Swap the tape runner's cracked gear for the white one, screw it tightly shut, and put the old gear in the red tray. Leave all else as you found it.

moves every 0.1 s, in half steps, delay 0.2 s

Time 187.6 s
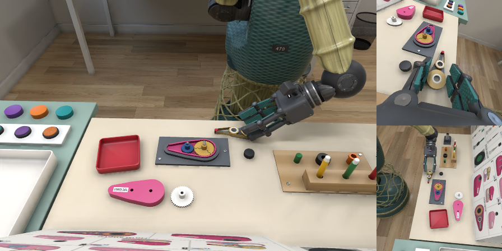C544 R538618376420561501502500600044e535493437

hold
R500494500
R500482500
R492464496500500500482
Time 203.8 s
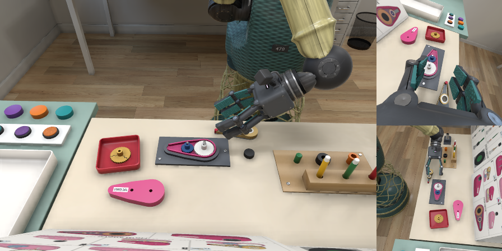C544 R523604367420560502503500600062e523489443

R546546524500502497500
R520538512500502497500
R505522503
hold
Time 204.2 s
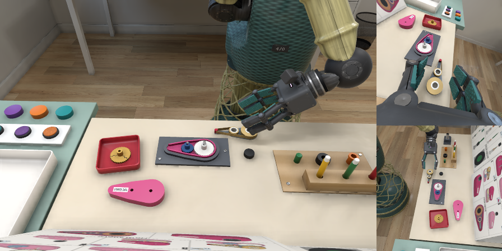C544 R538611375420560502503500600062e533491441

hold
hold
R500500500
R500502500500500500497
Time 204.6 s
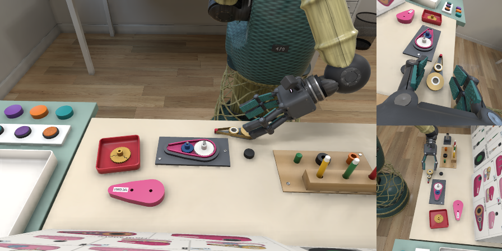C544 R538614376420560503503500600062e534492439

R500514500
R500524500
R500520500
R500508500
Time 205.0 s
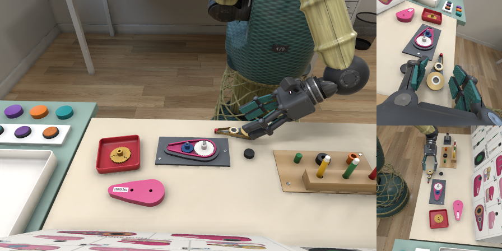C544 R538616376420561503503500600059e534492438

R501502502
R500502500500500500460
R500500500500500500460
R500500500500500500460
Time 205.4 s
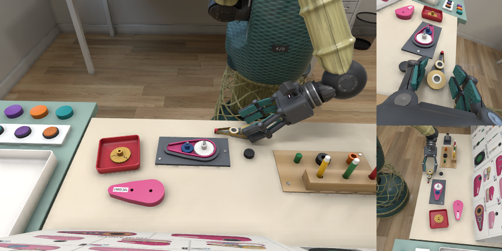C544 R538618376420560503503500600059e535494437

R501500502500500500490
R500500500500500500490
R500498500500500500490
hold
hold
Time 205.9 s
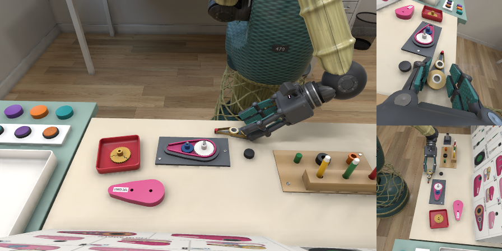C544 R538618375420560503503500600044e535494437

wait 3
R500490500
R499478498
R486458493
R471444485
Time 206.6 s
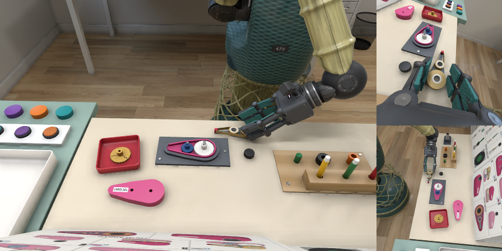C544 R538617375420560503503500600044e535493437

R444444471
R421456459
R409474451500502500500
R408490450
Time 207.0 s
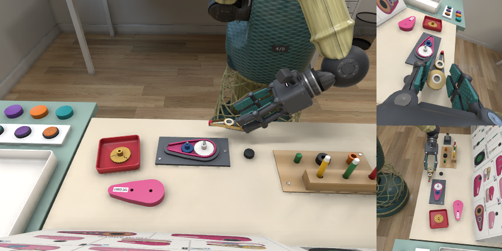C544 R532606372421561503503500600044e529489442

R419508456e453520485
R435522466
R462530480
R489528493
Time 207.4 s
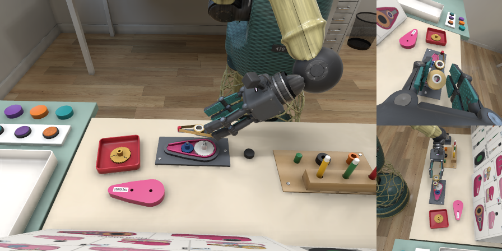C544 R513604362421561504505499600044e517491442

R503520500
R501512502
R500506500
hold
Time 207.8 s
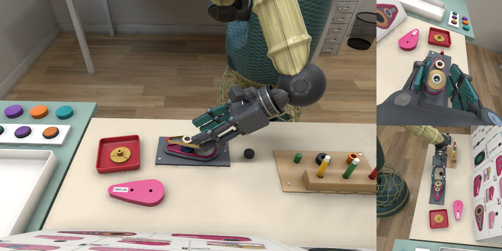C544 R508609359420561504504500600044e515495438

hold
R501500502
hold
hold
hold
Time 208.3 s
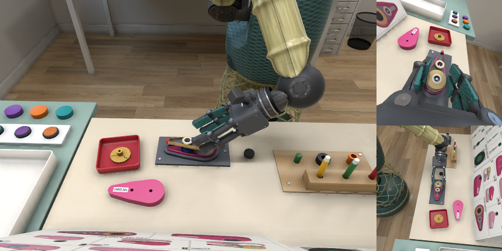C544 R507610359421561504504500600044e515495438

R501502502
hold
hold
R500500500
hold
R500502500
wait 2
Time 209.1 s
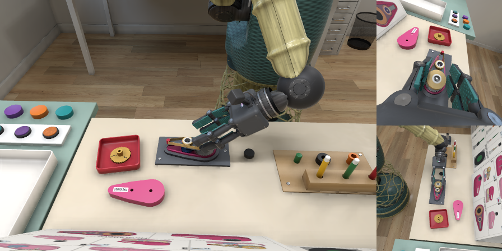C544 R508611360421561504504500600044e515495438

R500502500
R500504500
R500506500
R500506500
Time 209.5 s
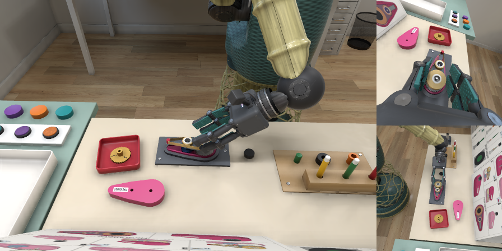C544 R508611360420560504504500600044e516495437

hold
hold
hold
R500494500
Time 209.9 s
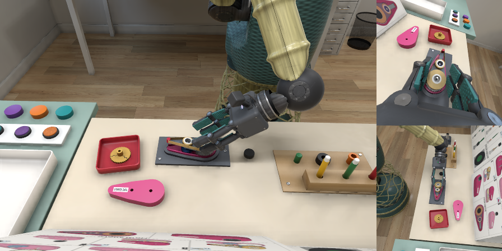C544 R508612360420560504504500600044e516496437

R500488500
R500488500
hold
hold
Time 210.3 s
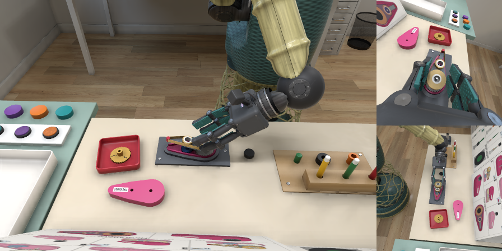C544 R508610360421561504504500600044e516495438

hold
R498500501499500490500
R496500501499502480500
R493500501499502483500
